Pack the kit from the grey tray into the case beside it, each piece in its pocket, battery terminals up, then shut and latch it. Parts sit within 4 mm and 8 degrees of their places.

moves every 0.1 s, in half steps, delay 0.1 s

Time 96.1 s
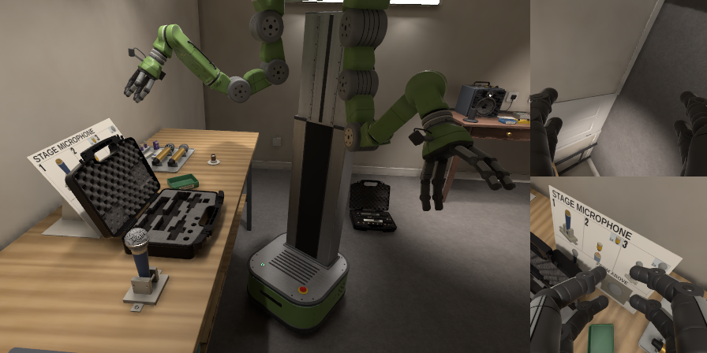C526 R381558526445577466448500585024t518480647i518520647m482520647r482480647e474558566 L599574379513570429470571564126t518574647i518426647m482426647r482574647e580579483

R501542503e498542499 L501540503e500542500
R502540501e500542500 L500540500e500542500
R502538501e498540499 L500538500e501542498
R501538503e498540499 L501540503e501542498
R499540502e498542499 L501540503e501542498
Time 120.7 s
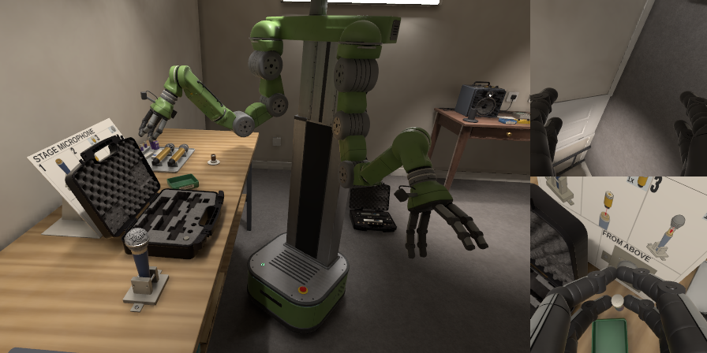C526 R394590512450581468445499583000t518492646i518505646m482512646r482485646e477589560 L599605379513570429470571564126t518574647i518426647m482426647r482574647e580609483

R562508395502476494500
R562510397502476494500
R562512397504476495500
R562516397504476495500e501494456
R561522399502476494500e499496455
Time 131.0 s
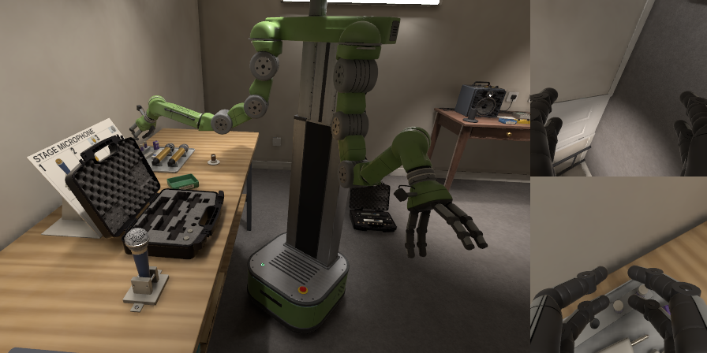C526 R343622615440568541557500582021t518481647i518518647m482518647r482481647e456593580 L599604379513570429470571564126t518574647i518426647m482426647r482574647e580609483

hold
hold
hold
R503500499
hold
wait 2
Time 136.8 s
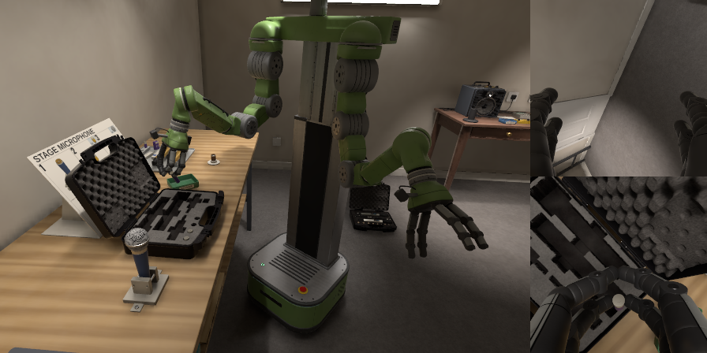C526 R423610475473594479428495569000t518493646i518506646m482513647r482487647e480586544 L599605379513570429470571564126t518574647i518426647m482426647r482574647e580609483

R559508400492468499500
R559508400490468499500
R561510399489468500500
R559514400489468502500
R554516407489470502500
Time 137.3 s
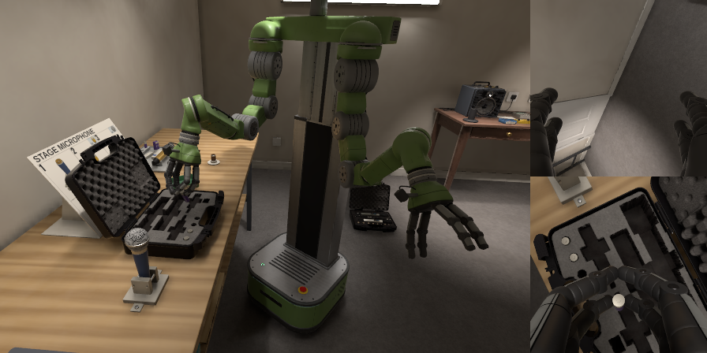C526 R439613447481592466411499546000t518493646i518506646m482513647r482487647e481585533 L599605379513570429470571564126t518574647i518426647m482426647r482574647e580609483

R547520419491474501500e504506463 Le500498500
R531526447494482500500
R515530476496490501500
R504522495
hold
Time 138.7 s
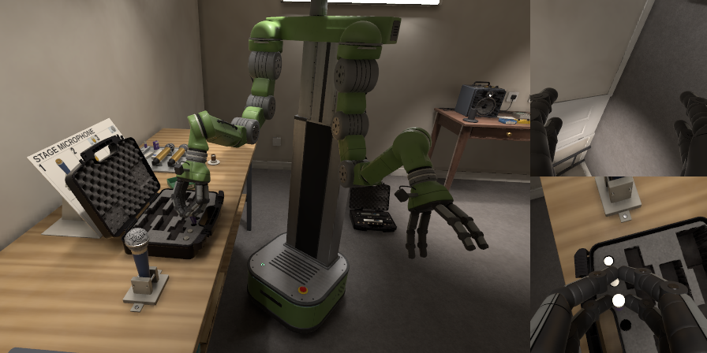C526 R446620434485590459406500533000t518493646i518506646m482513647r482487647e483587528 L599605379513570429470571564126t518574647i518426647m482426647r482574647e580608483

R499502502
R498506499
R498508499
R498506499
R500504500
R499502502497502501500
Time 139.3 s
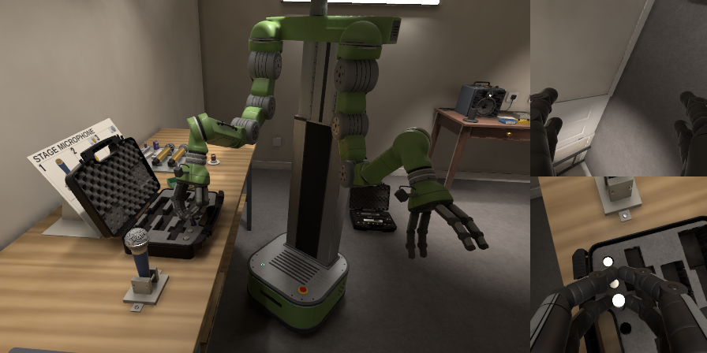C526 R445622434485590459406500533000t518493646i518506646m482513647r482487647e482587528 L599605379513570429470571564126t518574647i518426647m482426647r482574647e580608483

R502502507490502503500
R504504512481500506500
R506506519473500510500
R507508524468500512500
R508512524466500511500
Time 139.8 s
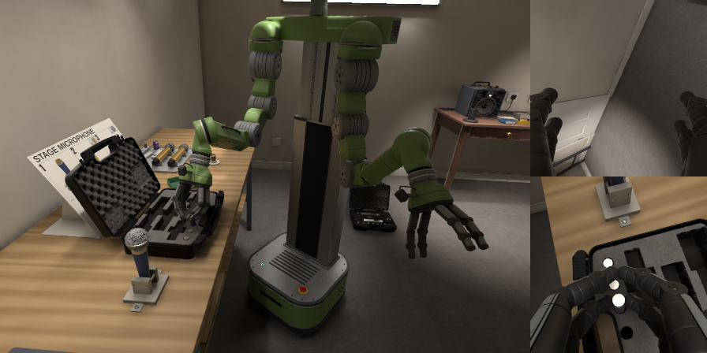C526 R446623435480582447406500534000t518493646i518506646m482513647r482487647e487596539 L599605379513570429470571564126t518574647i518426647m482426647r482574647e580608483

R507516522469500510500
R502518513480500508500
R500520506
R499520502
R499516502
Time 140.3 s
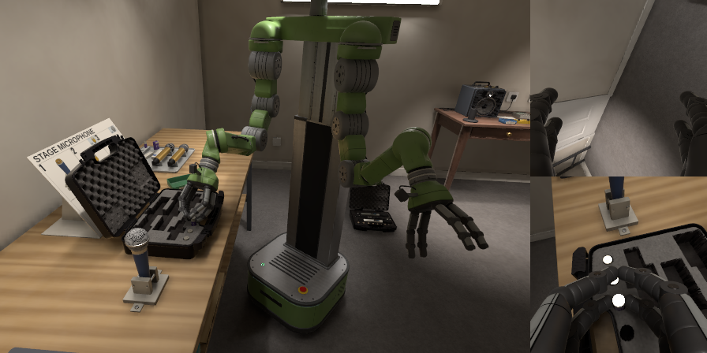C526 R447627438475570433406499534000t518493646i518506646m482513647r482487647e491602550 L599605379513570429470571564126t518574647i518426647m482426647r482574647e580608483

R501508503
hold
hold
hold
hold
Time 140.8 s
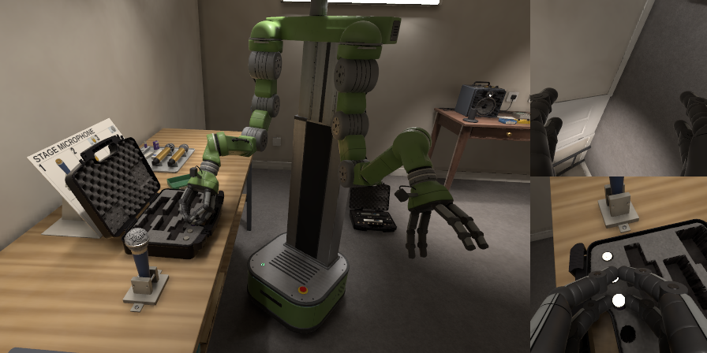C526 R447629438475570433406499534000t518493646i518506646m482513647r482487647e491603550 L599605379513570429470571564126t518574647i518426647m482426647r482574647e580608483

Rt500501499i500498498m500494497r500506497
Rt500496500i500504500m500498499r500501499
Rt500491500i500510500m500503499r500497499
Rt500490501i500511501m500505500r500495500
Rm500505500r500495500
Rt500497500m500505500
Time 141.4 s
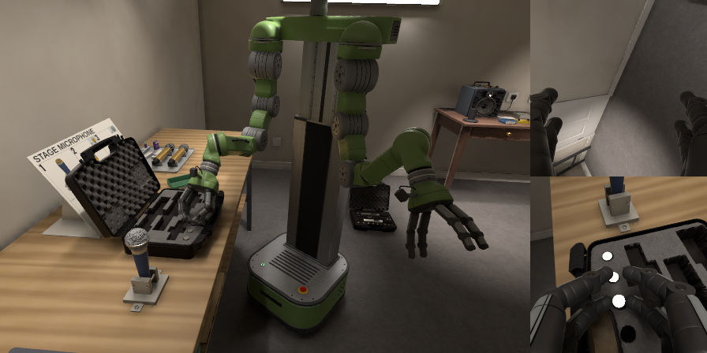C526 R447629438475570433406499534016t518484647i518516646m482515646r482484646e491603550 L599605379513570429470571564126t518574647i518426647m482426647r482574647e580608483

Rr500496501
Rm500503500
hold
R499500502r500497501
Rm500500501
Rm500499500
Rr500496501
R499488504m500499500r500497501
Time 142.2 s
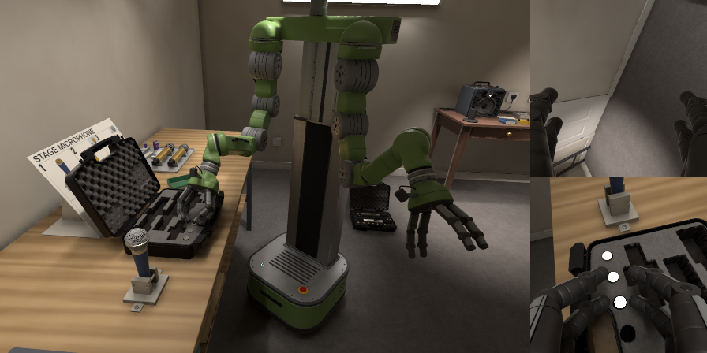C526 R447629438475570433406499534020t518482646i518518647m482519646r482482646e491603550 L599605379513570429470571564126t518574647i518426647m482426647r482574647e580608483

R498468506m500499500
R485448520501504498500t500499500r500499500
R464440547504512495500r500501499
R449442573507518492500r500502499
R437448588508522490500
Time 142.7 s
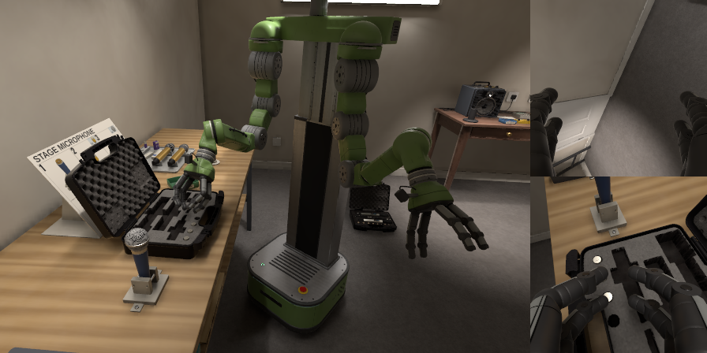C526 R441617447473573437409501541020t518481646i518518647m482518646r482480646e490600551 L599605379513570429470571564126t518574647i518426647m482426647r482574647e580608483

R433454593508524488500r500501500
R433456595510524489500
R433458595510526491500
R434464598512528491500e480484508
R435468600512528491500e476488507
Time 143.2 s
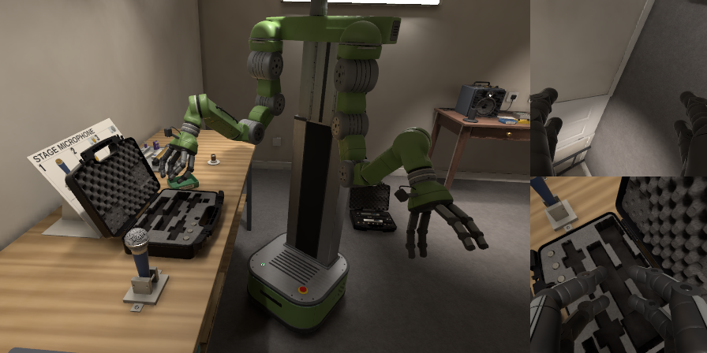C526 R423606472467580450421506561021t518481646i518518647m482518646r482481646e486596555 L599605379513570429470571564126t518574647i518426647m482426647r482574647e580609483

R433468601509528493500e478484507
R433470601508528494500
R434474602508530494500
R436478605510530495500
R438480605510530495500
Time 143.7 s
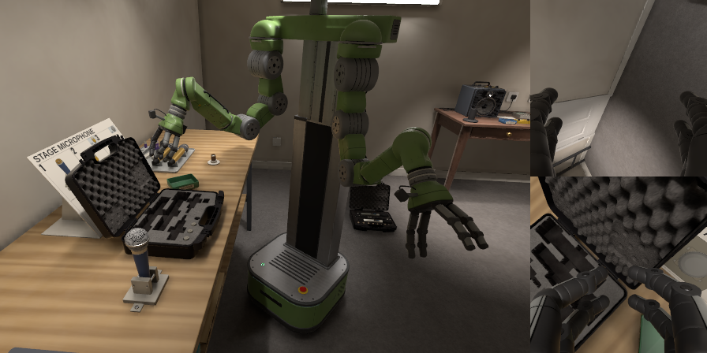C526 R406599499461585465439505579021t518481646i518518647m482518646r482481646e480591559 L599605379513570429470571564126t518574647i518426647m482426647r482574647e580608483

R438484605510532497500
R437486607507532498500
R439488608506532500500
R439490608506532500500e472496513
R441494607508532503500
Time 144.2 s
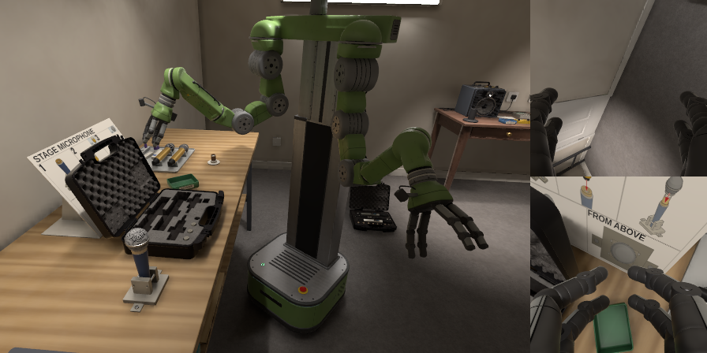C526 R389596528456588482464501593021t518481646i518518647m482518646r482481646e474587563 L599605379513570429470571564126t518574647i518426647m482426647r482574647e580608483

R441500607507532505500
R443504609507534505500
R444506610506534506500
R446508610506532508500
R447512609506532508500
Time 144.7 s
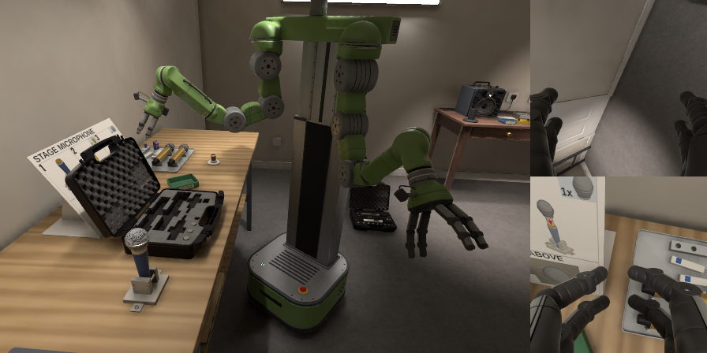C526 R373597557450586500492496600021t518481646i518518647m482518646r482481646e468587568 L599604379513570429470571564126t518574647i518426647m482426647r482574647e580609483

R447516609505532510500e474514520 Le500498500
R449520609504532512500
R451524610504532514500
R453528611504532514500
R453530609504530514500
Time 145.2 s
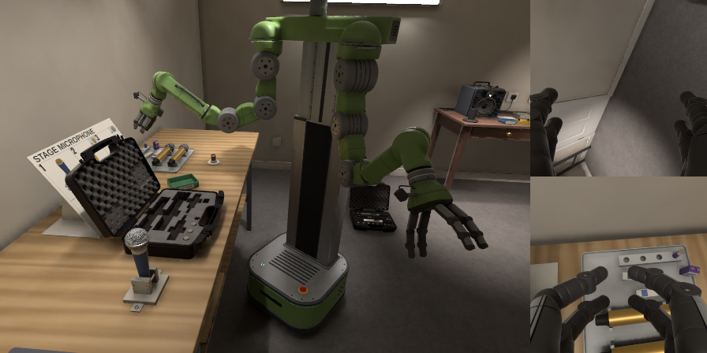C526 R360603586445582518522494597021t518481646i518518647m482518646r482481646e462589574 L599604379513570429470571564126t518574647i518426647m482426647r482574647e580608483

R456534607503530516500
R458540606504530518500
R459544604504528518500
R462546601502526518500
R467546594502526520500
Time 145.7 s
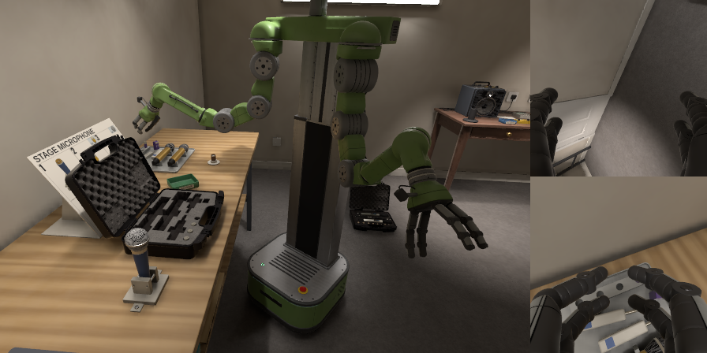C526 R348614614441574534547497588021t518481646i518518647m482518646r482481646e457591581 L599604379513570429470571564126t518574647i518426647m482426647r482574647e580608483

R473542575503520516500
R483536549502512511500
R493526525502506507500
R499512508
hold
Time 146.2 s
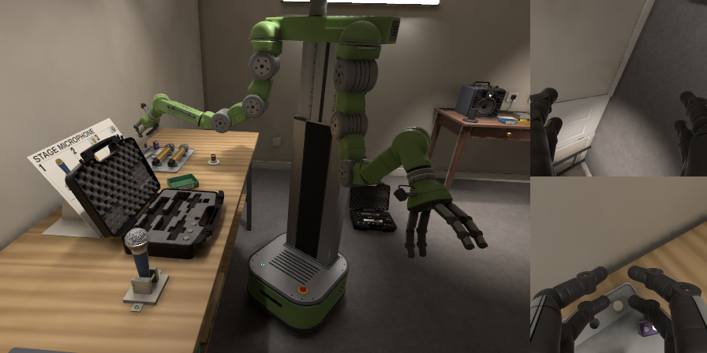C526 R344622626440568541556500583021t518481646i518518647m482518646r482481646e455593584 L599604379513570429470571564126t518574647i518426647m482426647r482574647e580608483

hold
hold
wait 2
R503498499
hold
hold
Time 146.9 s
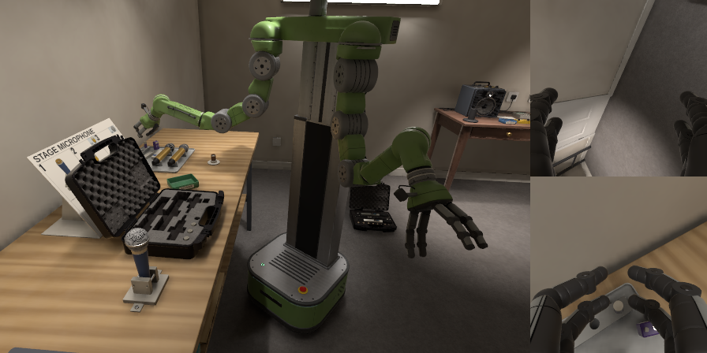C526 R344622626439568541556500583021t518481646i518518647m482518646r482481646e456593584 L599604379513570429470571564126t518574647i518426647m482426647r482574647e580608483

hold
R502512501
R502524501
R502532501
R500532500
R500530500
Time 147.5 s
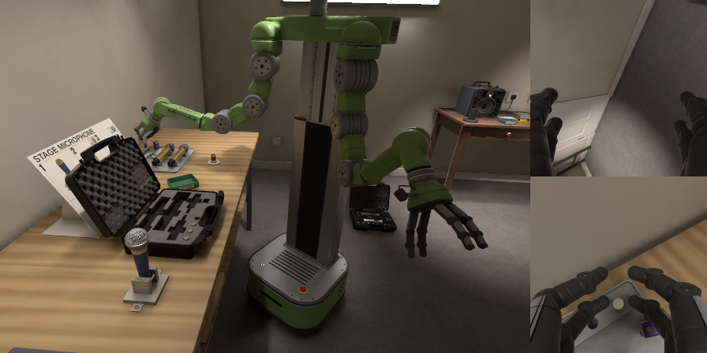C526 R344628626440568541556500583021t518481646i518518647m482518646r482481646e456594584 L599604379513570429470571564126t518574647i518426647m482426647r482574647e580608483

R502522501
R502512501
hold
hold
Rt500502500i500497500m500498500r500502500
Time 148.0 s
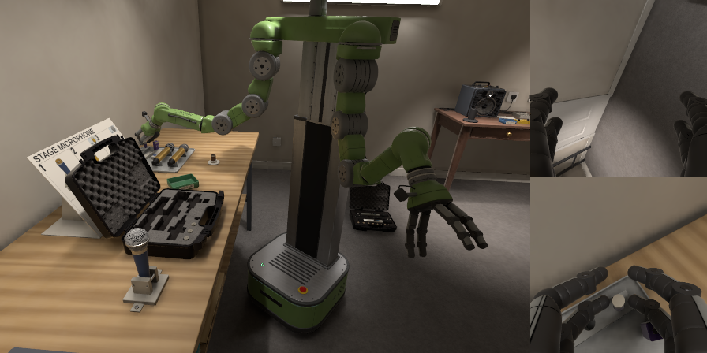C526 R343632626440568541556500583020t518481646i518518647m482518646r482481646e456595584 L599604379513570429470571564126t518574647i518426647m482426647r482574647e580608483

Rt500505500i500495500m500495500r500504500
Ri500495500r500504500
Rt500505500i500495500m500495500r500504500
Rt500505500i500495500m500495500r500505500
Rt500505500i500495500m500499500r500502500
Rt500505500i500495500m500500499r500499500
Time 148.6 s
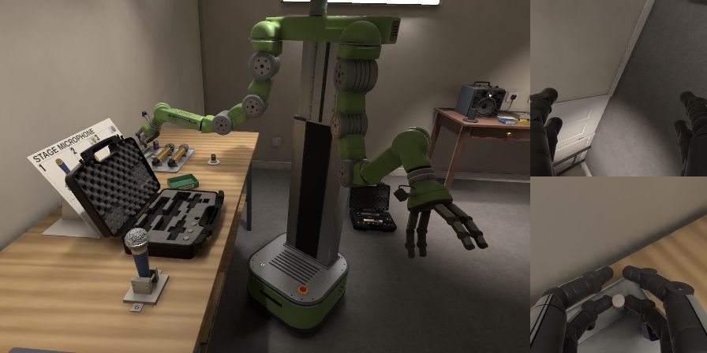C526 R343632626439568541556500583005t518489646i518511647m482513647r482486647e456595584 L599604379513570429470571564126t518574647i518426647m482426647r482574647e580608483

Rt500505500i500495500m500500499
Rt500505500i500496500
Rt500502499i500495498m500494499r500507498
Rt500501498i500495497m500494498
hold
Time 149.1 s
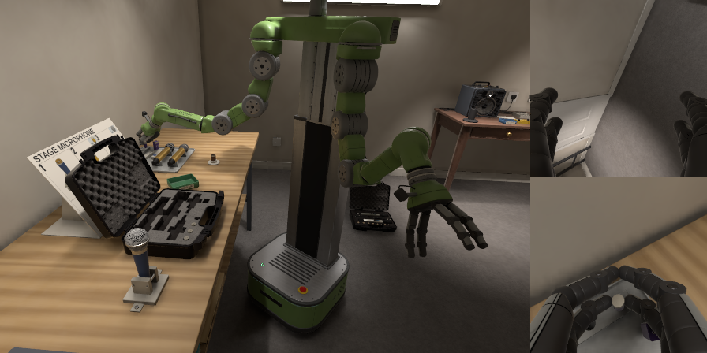C526 R343632626440568541556500583000t518493647i518507647m482513647r482486647e456595584 L599604379513570429470571564126t518574647i518426647m482426647r482574647e580608483

hold
hold
R502476501
R502450501
R505420493500498500500
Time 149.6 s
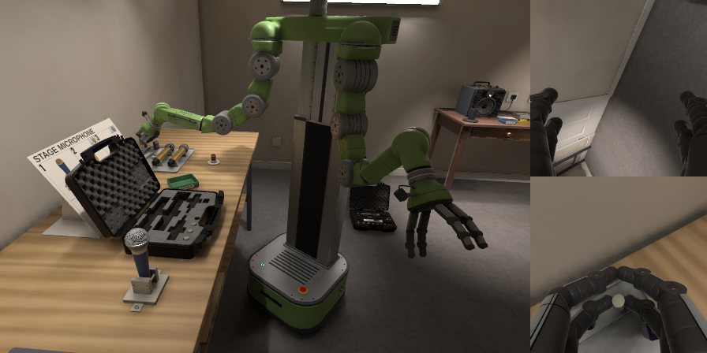C526 R343629626439568541556500583000t518493646i518506646m482513646r482486647e456594584 L599604379513570429470571564126t518574647i518426647m482426647r482574647e580608483

R511406481499492497500
R525418447498476495500
R536444415497460490500
R543462396496452488500e532508486
R544466393496450488500e528506487
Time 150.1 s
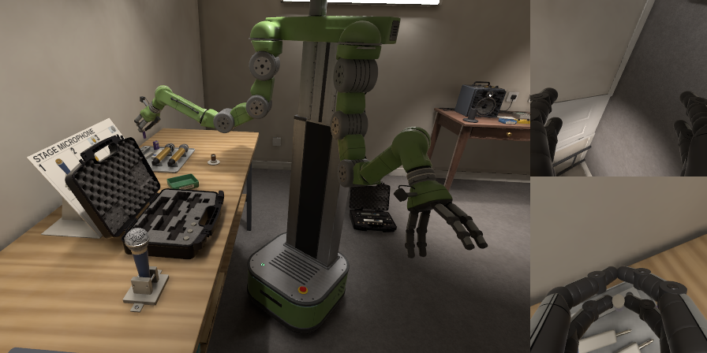C526 R349610612435571527538499593000t518493646i518506646m482513646r482486647e461593581 L599604379513570429470571564126t518574647i518426647m482426647r482574647e580608483

R545474391496452488500e524504485
R547478391496454488500
R549482390498456489500
R551482391500456489500
R553484391500458489500
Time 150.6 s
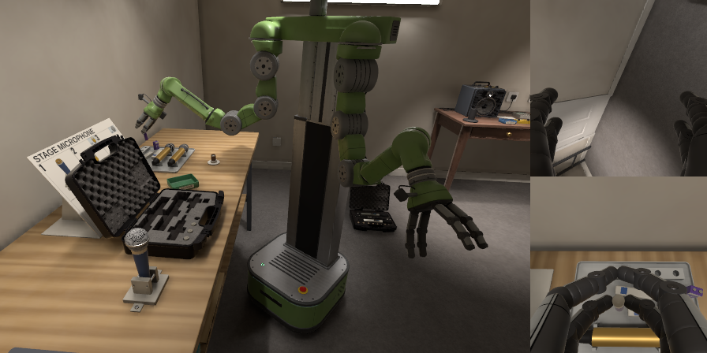C526 R361604582437578499497499600000t518493646i518506646m482513646r482486647e468593577 L599604379513570429470571564126t518574647i518426647m482426647r482574647e580608483

R552486393500460489500
R555490392500462489500
R557494393501464490500
R557494393501466490500
R557494391501466490500e512496477
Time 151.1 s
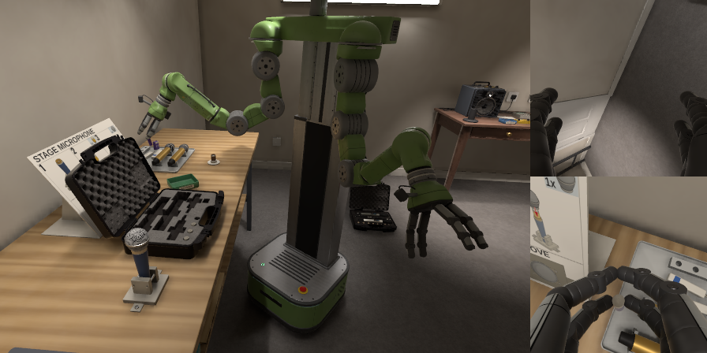C526 R376601553447583481464499593000t518493646i518506646m482513646r482486647e473591571 L599604379513570429470571564126t518574647i518426647m482426647r482574647e580608483

R559498393501468492500e511498476
R559502393503472492500e513500475
R561502392502474494500e513496475
R562504395502476494500e511498474
R564506395502476494500
